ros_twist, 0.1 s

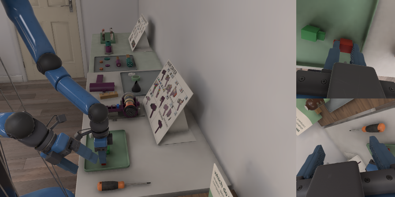R 486 -328 214, 68 13 -72, -73 21 -65, 94. L 490 -102 36, 0 0 -100, 15 -99 0, 25. Base. Camera 711 -944 802, -3 87 -49, 100 4 1

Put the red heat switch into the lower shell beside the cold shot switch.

right_twist: {linear: {x: 0.000, y: 0.000, z: 0.000}, angular: {x: 0.00, y: 0.00, z: 0.00}}
right_gripper: {position: 0.094}
left_twist: {linear: {x: 0.000, y: 0.000, z: 0.000}, angular: {x: 0.00, y: 0.00, z: 0.00}}
left_gripper: {position: 0.000}
cmd_vel: {linear: {x: 0.000, y: 0.000}, angular: {z: 0.00}}
